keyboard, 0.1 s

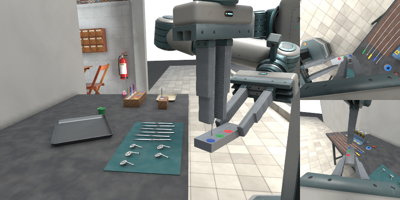R 155 161 411, -68 43 -59, -66 0 75, 36. L 99 115 349, 1 100 0, -81 1 -58, 20. Camera 322, -1 24 97, 100 4 0

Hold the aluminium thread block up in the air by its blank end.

R> x9 L> f3 x20
